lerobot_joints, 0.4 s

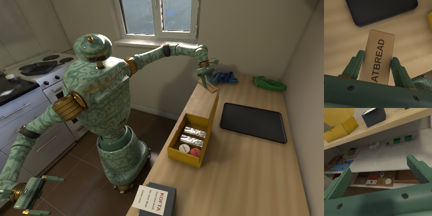R joints -47 19 65 104 -66 86 -107, 219 -516 18, 89 40 -22, 37 -91 -19, 110. L joints 119 62 -97 84 -103 81 -32, 638 376 142, 40 -24 -89, -50 -86 1, 54. Torso joints 200. Base. Camera 780 -511 670, -39 67 -63, 89 45 -7
{"right_j1.pos": -47.2, "right_j2.pos": 19.3, "right_j3.pos": 64.8, "right_j4.pos": 104.3, "right_j5.pos": -65.5, "right_j6.pos": 85.5, "right_j7.pos": -106.5, "right_grip.pos": 100, "left_j1.pos": 118.6, "left_j2.pos": 62.3, "left_j3.pos": -97.0, "left_j4.pos": 84.0, "left_j5.pos": -102.6, "left_j6.pos": 81.1, "left_j7.pos": -32.2, "left_grip.pos": 49, "t1.pos": 200.4, "forward.pos": 0.0, "left.pos": 0.0, "turn_left.pos": 0.0}

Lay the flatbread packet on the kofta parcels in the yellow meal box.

{"right_j1.pos": -47.1, "right_j2.pos": 19.3, "right_j3.pos": 64.7, "right_j4.pos": 104.3, "right_j5.pos": -65.5, "right_j6.pos": 85.6, "right_j7.pos": -106.6, "right_grip.pos": 100, "left_j1.pos": 121.3, "left_j2.pos": 51.6, "left_j3.pos": -99.6, "left_j4.pos": 91.8, "left_j5.pos": -111.6, "left_j6.pos": 83.4, "left_j7.pos": -3.9, "left_grip.pos": 47, "t1.pos": 200.9, "forward.pos": 0.0, "left.pos": -0.1, "turn_left.pos": 0.0}
